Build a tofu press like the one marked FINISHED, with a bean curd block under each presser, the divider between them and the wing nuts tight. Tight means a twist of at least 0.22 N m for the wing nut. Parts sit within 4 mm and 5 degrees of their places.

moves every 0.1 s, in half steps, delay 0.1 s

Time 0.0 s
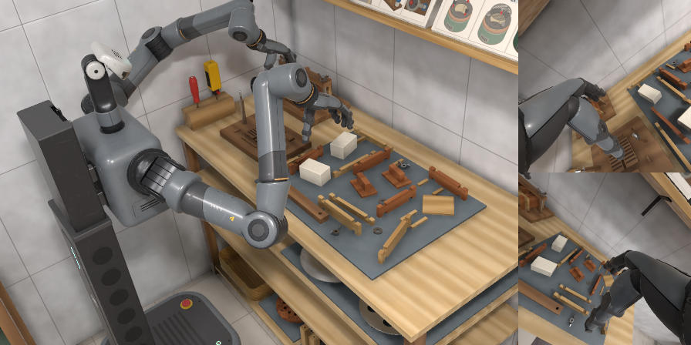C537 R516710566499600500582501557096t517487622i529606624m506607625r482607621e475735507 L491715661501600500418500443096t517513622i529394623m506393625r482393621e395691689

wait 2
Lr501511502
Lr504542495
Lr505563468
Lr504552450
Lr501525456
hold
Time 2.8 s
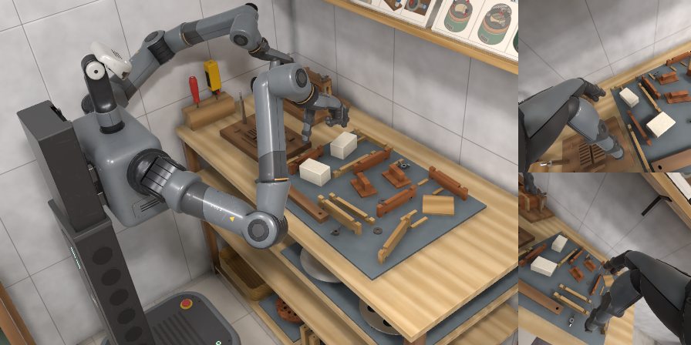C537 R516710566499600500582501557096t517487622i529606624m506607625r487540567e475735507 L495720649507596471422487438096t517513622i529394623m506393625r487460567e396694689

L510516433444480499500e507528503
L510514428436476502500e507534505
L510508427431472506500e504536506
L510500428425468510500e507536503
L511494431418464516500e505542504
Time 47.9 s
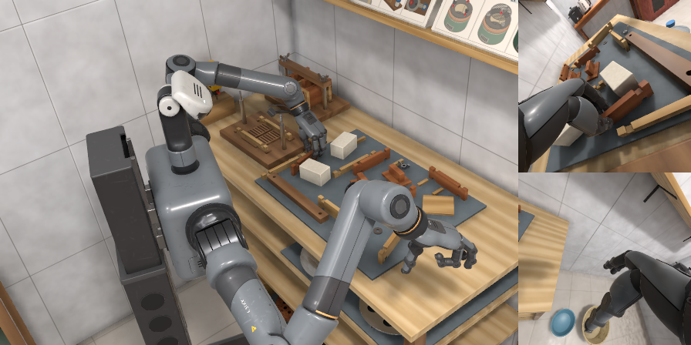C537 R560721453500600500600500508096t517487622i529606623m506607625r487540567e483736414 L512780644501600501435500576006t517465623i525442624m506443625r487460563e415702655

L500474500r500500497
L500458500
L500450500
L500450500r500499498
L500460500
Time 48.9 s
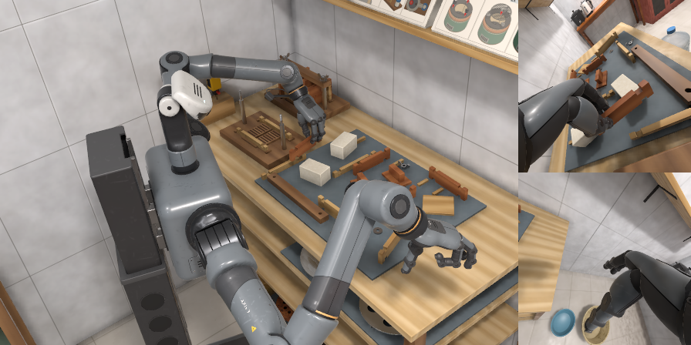C537 R560721453500600500600500508096t517487622i529606623m506607625r487540567e483735414 L512765644501600501435501576006t517465623i525442624m506443625r487458557e412698654

L496488505
L491474511
L482450523498502499500
L473430534498506499500
L468416552498508499500
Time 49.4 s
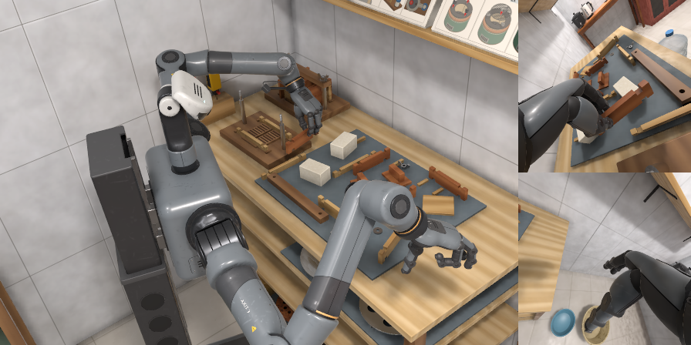C537 R560721453500600500600500508096t517487622i529606623m506607625r487540567e483736414 L509757647502600500436501577006t517465623i525442624m506443625r487458557e410696653

L468416567498508499500
L472424586498508499500
L474440595498508499500
L475466589498508499500
L471498572500508500500
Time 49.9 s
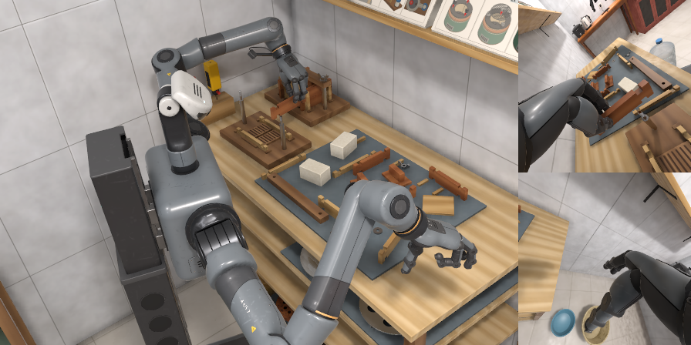C537 R560721453500600500600500508096t517487622i529606623m506607625r487540567e483736414 L500738668504600498442504581006t517465623i525442624m506443625r487458557e409694652

L463538543500506500500
L458570518500504500500t502482494m500511495r500499499
L457592500500504500500
L460600492500504500500
L471590492
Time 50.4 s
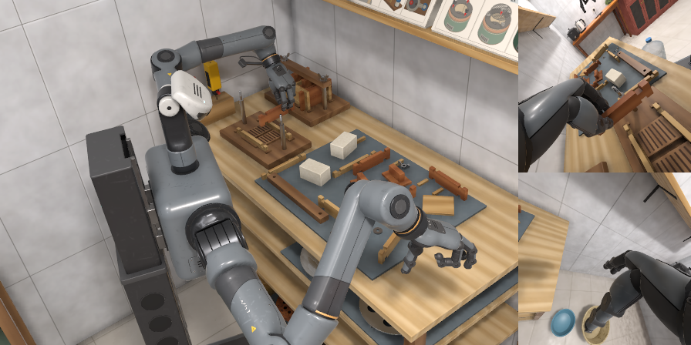C537 R560721453500600500600500508096t517487622i529606623m506607625r487540567e483736414 L490754675504600498446504584006t517466623i525442624m506443625r486457556e407694651

L481572494500502500500
L491548496
L497526497
L501510498
hold
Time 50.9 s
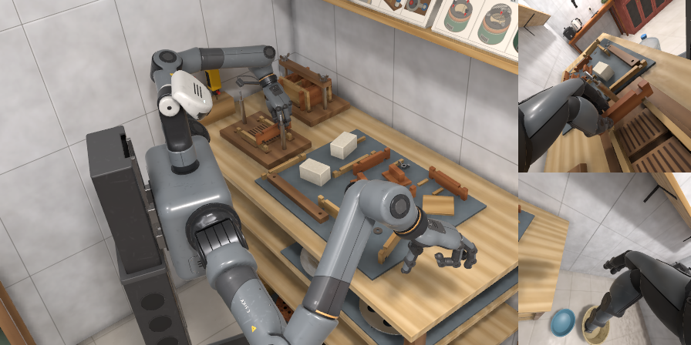C537 R560721453500600500600500508096t517487622i529606623m506607625r487540567e483735414 L487768674505600498447504585006t517466623i525442624m506444625r486457556e406695652

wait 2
L500500500
L500504500
L500508500500502500500
L500510500
L500516500500502500500
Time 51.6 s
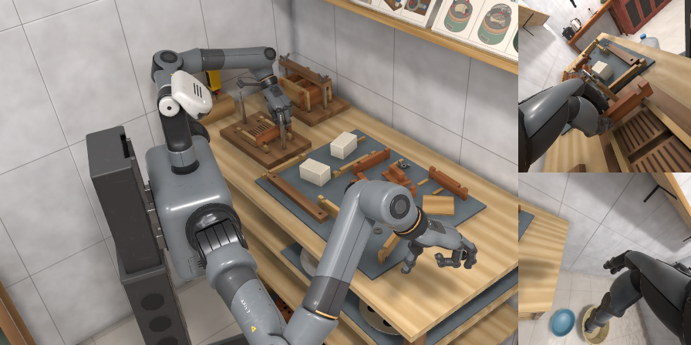C537 R560721453500600500600500508096t517487622i529606623m506607625r487540567e483736414 L487770674505600498448504585006t517466623i525442624m506444625r486457556e407695652

L500520500500502500500t501481493m500511494
L500522500
L500520500
L500514500
L500506500
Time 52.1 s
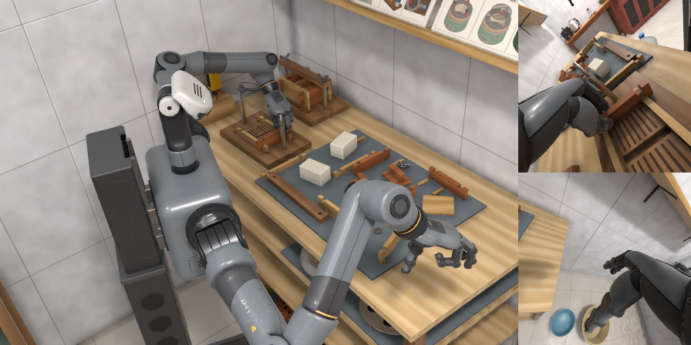C537 R560721453500600500600500508096t517487622i529606623m506607625r487540567e483736414 L487775674504600497449504586006t517466623i525442624m506444624r486457556e408697653

L500502500
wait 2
Lt501486496i500507498m500509496
Lt500495499i500502500m500503499
Lt500501500i500499500m500499500
Lt500501500i500499500m500499500
Lt500502500i500498500m500498500
Lt500502500i500498500m500498500
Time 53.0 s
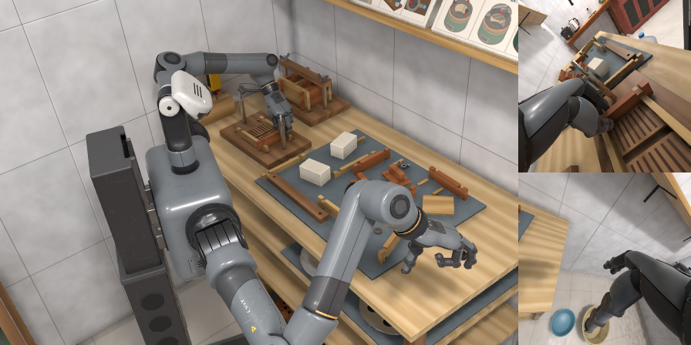C537 R560721453500600500600500508096t517487622i529606623m506607625r487540567e483736414 L487776674504600498449504586010t517468624i525440625m506442625r486457556e408697653

Lt500504500i500495500m500494500r500501502
Lt500503500i500496500r500501505
Lt500501500r500501505
Lr500501505
Lr500501505
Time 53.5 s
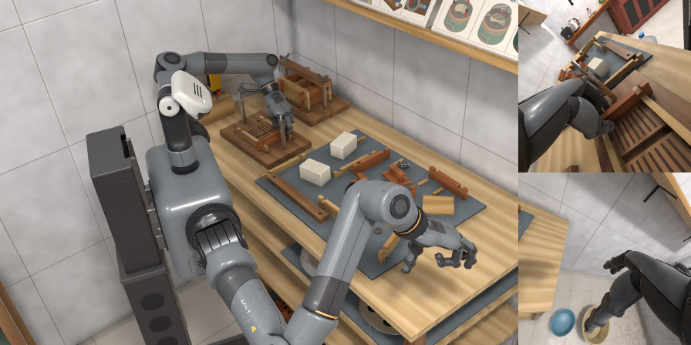C537 R560721453500600500600500508096t517487622i529606623m506607625r487540567e483736414 L487776674504600498449504586019t517471624i525436625m506436625r487458561e408697653

L500494500r500501505
L500486500
L506470500
L517454500
L542444502
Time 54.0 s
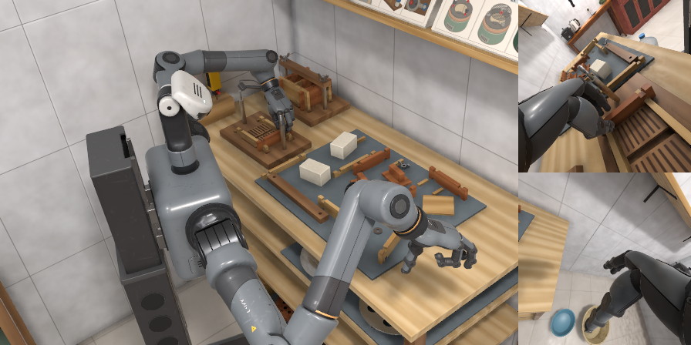C537 R560721453500600500600500508096t517487622i529606623m506607625r487540567e483736414 L488771674504600498449504586019t517471624i525435625m506436625r487459566e408697653

L568442502t500502500i500498500m500498500
L594446504t500503500i500497500m500497500e564528517
L610450501
L618458492502500501500
L617470478
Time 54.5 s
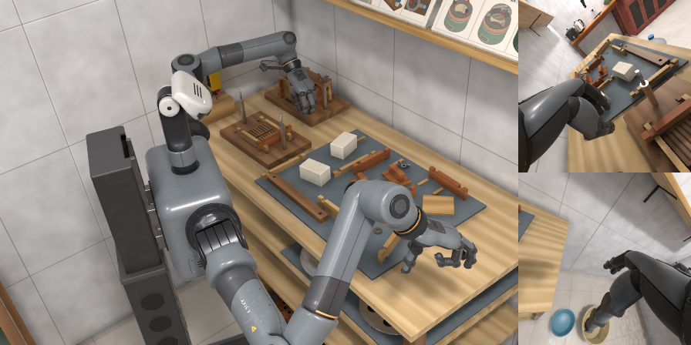C537 R560721453500600500600500508096t517487622i529606623m506607625r487540567e483736414 L511756675504600497449505586024t517473624i525433625m506433625r487459566e421702656

L614480460502500501500
L611490446
L608498436504498500500
L604504430e580506474
L591512420e569504474
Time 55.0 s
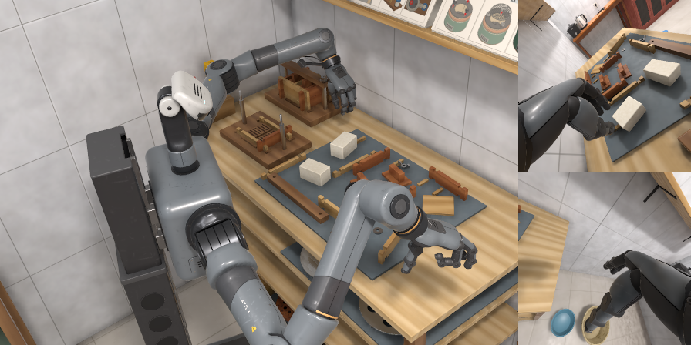C537 R560721453500600500600500508096t517487622i529606623m506607625r487540567e483736414 L541752662502600499448503585024t517474624i525433625m506433625r487459566e447709654

L577520411e557510478
L561534404502500501500e536516480
L547544400e526512485
L534546417e522514489
L523544438
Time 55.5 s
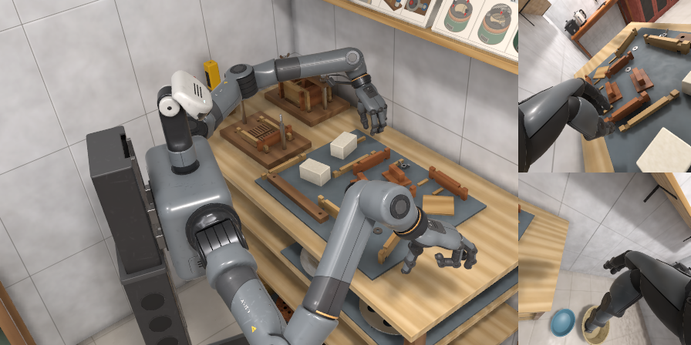C537 R560721453500600500600500508096t517487622i529606623m506607625r487540567e483736414 L559760638501600500448501585024t517474624i525433625m506433625r487459566e462711648

L512536464
L504524484
L500512496
hold
hold
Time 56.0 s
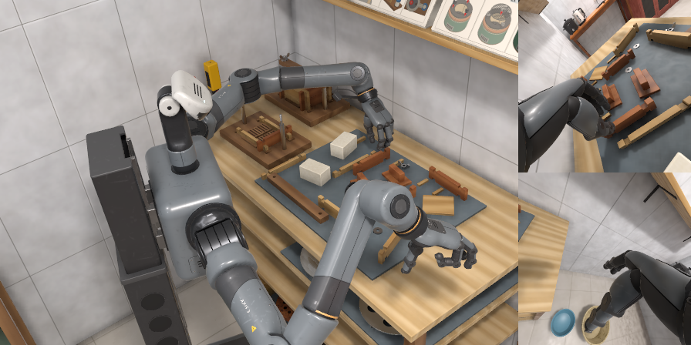C537 R560721453500600500600500508096t517487622i529606623m506607625r487540567e483735414 L562767631502600500448501585024t517474624i525433625m506433625r487459566e464714646

hold
hold
L499508502500498500500
L499518502
L500530500
L500540500502500501500
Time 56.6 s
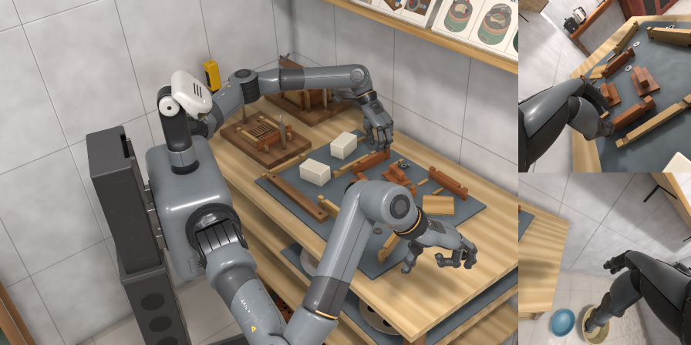C537 R560721453500600500600500509096t517487622i529606623m506607625r487540567e483735414 L562770631502600500447501585024t517474624i525433625m506433625r487459566e464715647

L498542499
L498538499500498500500
L498528499
L500514500
L500506500
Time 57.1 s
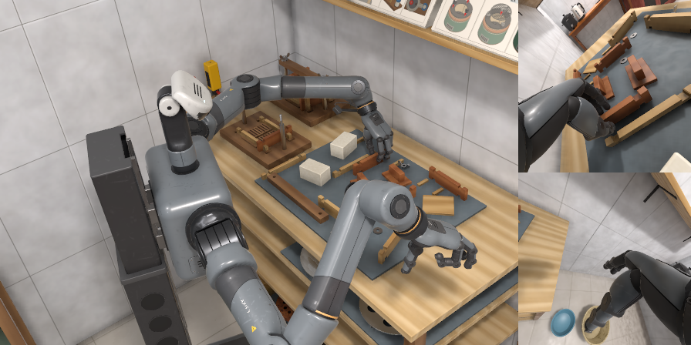C537 R560721453500600500600500508096t517487622i529606623m506607625r487540567e483736414 L562779631501600500446501584024t517474624i525433625m506433625r487459566e464720646

hold
hold
Lt500495500i500503500m500504500
Lt500493500i499505500m500506500
Li499506500m500506500
Lt500494500i499506500m500506500
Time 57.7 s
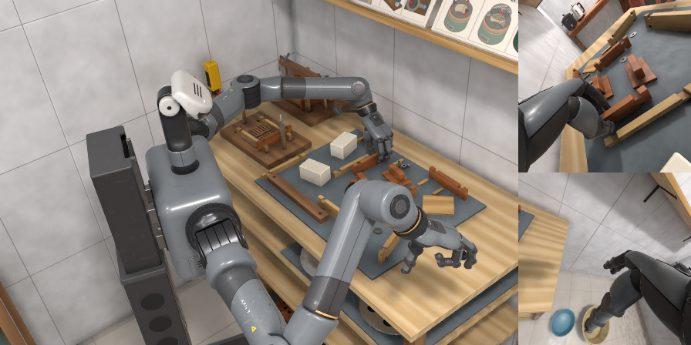C537 R560721453500600500600500508096t517487622i529606623m506607625r487540567e483735414 L562780631501600500446501584018t517470624i525435625m506436625r487459566e464720646

Lt500495500i499506500m500506500
Lt500495500i499506500m500506500
Lt500498499i500502499m500502499
Lt501490496i500504498m500505497r500500499
Lt502482493i499507497m500508495r500500497
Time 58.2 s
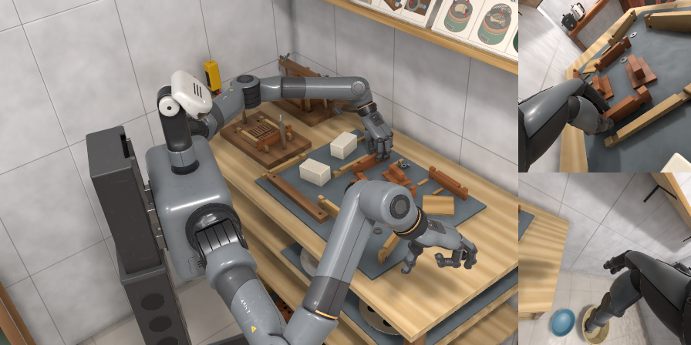C537 R560721453500600500600500508096t517487622i529606623m506607625r487540567e483735414 L562779631502600500446501584009t517467625i525442625m506442626r487459566e464720646

Lt502478492i499510497m500510495
L500498500r500500497
L500494500t502480493i499510496r500500497
L500490500
L500478500r500500497
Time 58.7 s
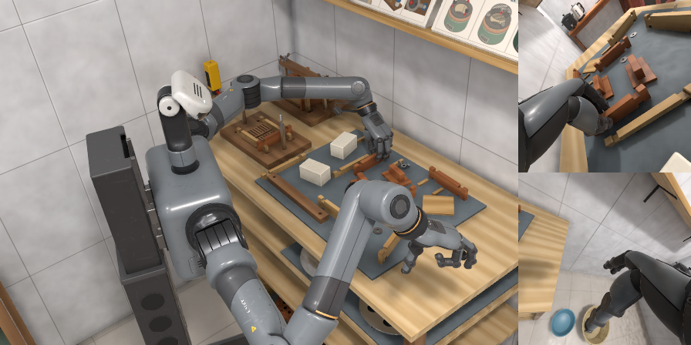C537 R560721453500600500600500508096t517487622i529606623m506607625r487540567e483735414 L562779631501600500446501584006t517465623i525441625m506442625r487459562e464720646

L500464500e499480502
L500456500r500499497e499478502
L501456498e500480500
L500466500
L500478500r500499498
